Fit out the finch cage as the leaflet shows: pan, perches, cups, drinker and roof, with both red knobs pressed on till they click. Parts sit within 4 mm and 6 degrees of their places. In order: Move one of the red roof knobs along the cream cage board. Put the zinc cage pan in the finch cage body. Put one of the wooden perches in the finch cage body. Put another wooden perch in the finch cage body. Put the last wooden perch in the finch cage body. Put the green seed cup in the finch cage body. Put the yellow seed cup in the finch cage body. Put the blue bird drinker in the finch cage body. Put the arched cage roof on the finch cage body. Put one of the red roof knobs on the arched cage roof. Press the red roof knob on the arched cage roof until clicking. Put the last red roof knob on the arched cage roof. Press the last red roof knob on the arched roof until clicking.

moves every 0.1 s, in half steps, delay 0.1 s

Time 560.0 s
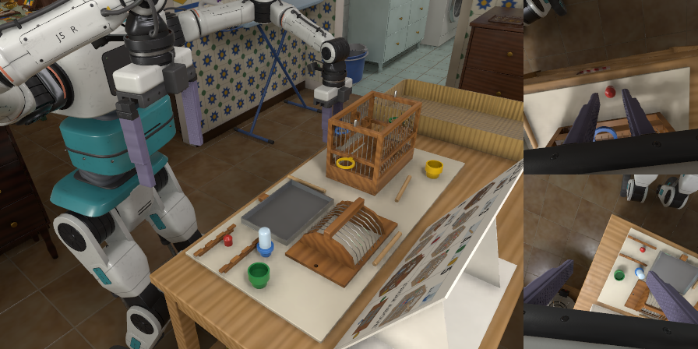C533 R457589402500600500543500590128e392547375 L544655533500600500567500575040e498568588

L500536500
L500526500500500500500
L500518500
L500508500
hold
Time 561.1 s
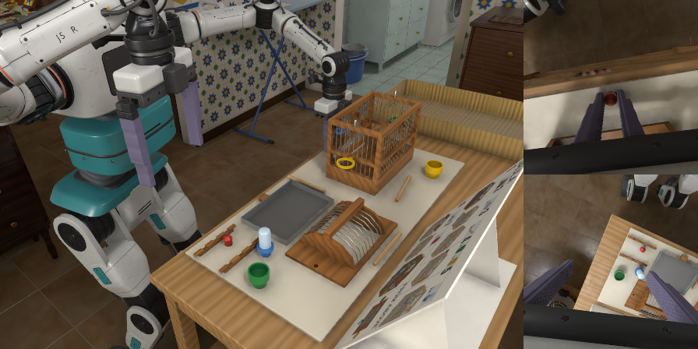C533 R457589402500600500543500590128e392547375 L544663533500600500567500574020e498571586

L500496500
L500482500
L501460503e494480509
L506428507e490468513
L513406512e491466511
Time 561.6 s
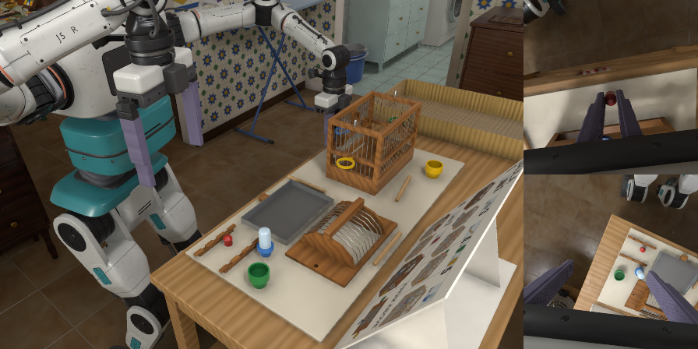C533 R457589402500600500543500590128e392547375 L545654533500600500567500574020e497567588

L524414525e492472510
L535440540
L551480555
L559518563
L557554562
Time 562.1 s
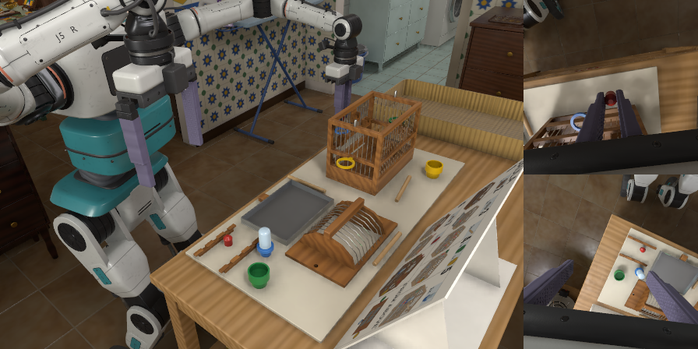C533 R457589402500600500543500590128e392547375 L557644547499600500567501574020e496565589

L550572553
L533566535
L518546518e504514491
L508522507
hold
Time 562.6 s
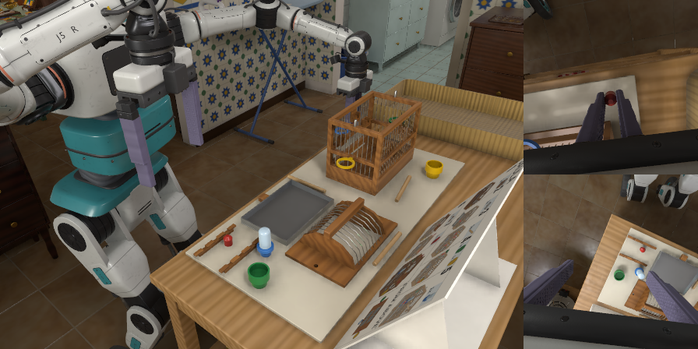C533 R457589402500600500543500590128e392547375 L563656554500600500567500574020e499571586

hold
hold
L501506498
L501514498
L501522498
L500526500
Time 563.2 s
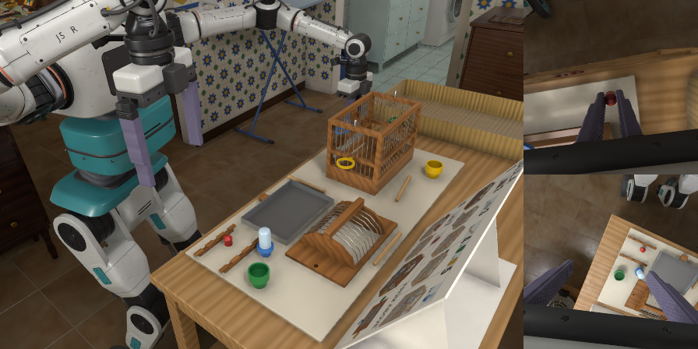C533 R457589402500600500543500590128e392547375 L564659553500600500567500574020e499572586

L500522500
L500516500498500499510
hold
hold
L500500500
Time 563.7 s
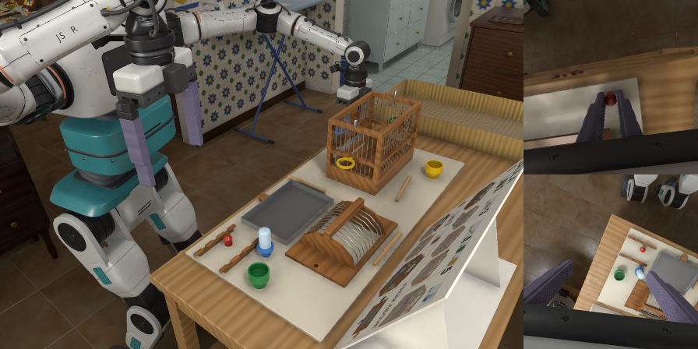C533 R457589402500600500543500590128e392547375 L564663553500600499567501574028e499574585

hold
hold
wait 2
L498484499
L495462496501500498515
L488432487
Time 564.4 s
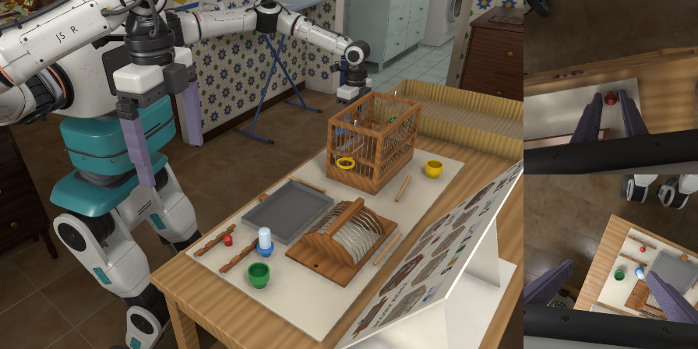C533 R457589402500600500543500590128e392547375 L563659553500600500567500574030e498572587

L479410476502498501500e490458513
L469400466e493452508
L459404453e491456507
L448416442e491464505
L439430432e494470500
